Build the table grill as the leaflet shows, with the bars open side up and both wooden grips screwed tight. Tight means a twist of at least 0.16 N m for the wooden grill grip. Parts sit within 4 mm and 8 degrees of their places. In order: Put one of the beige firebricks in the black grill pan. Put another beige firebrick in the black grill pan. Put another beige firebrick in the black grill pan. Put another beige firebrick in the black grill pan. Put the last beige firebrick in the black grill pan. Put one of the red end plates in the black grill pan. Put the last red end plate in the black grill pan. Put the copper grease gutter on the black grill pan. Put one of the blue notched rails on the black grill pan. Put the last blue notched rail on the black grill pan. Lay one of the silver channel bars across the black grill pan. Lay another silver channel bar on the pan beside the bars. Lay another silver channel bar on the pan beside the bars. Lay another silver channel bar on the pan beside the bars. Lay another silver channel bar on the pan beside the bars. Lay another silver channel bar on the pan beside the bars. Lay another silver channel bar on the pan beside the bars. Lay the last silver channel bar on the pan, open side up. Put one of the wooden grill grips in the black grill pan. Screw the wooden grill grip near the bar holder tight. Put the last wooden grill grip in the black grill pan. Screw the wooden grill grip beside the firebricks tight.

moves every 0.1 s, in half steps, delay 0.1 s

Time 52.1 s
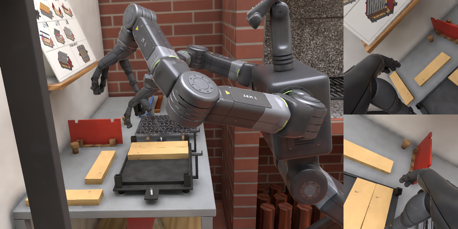C518 R463604551511598485406515531093t515493625i524601625m506600626r490541566l478539560e523555617 L453558494505600503596496471096t515512623i521394624m504394625r487393622l472396602e505549426

R499478596498570506500e530488528
R497478598498572506500
R498476593500572507500
R500478594500572507500
R498478593500570507500
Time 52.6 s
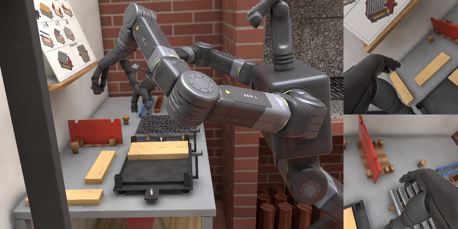C518 R462599577492598481446511583092t515493625i524601625m506600626r490541566l478539560e531553625 L453558494505600503596496471096t515512623i521394624m504394625r487393622l472396602e505549425

R497478595501570506500e510494506
R499480596503572507500e506490502
R503486596506572506500e507482500
R510500601506572506500e510488504
R515512607506568506500e515486507
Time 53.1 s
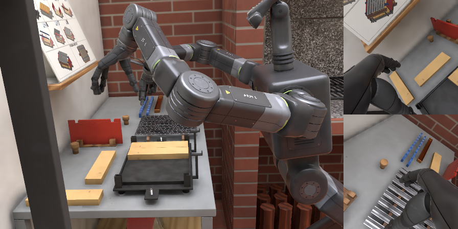C518 R461596599479597491498509600092t515493625i524601625m506600626r490541566l478539560e533551627 L453558494505600503596496471096t515512623i521394624m504394625r487393622l472396602e505549425

R525530615505568503500e518500513
R529538620507568504500e514512516
R531544619507566504500e514524519
R533546620507566504500e506524513
R531548619506566502500
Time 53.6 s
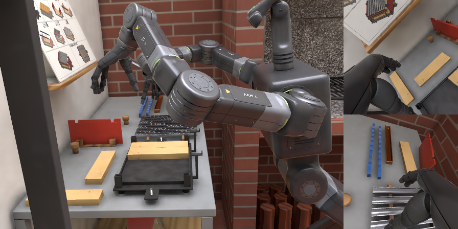C518 R466604629475596509553506585092t515493625i524601625m506600626r490541566l478539560e537552630 L453558495505600503596496471096t515512623i521394624m504394625r487393622l472396602e506548425

R528544617506566502500
R528542610509560501500
R525536599507554500500
R520526574506540502500
R513516546504526500500
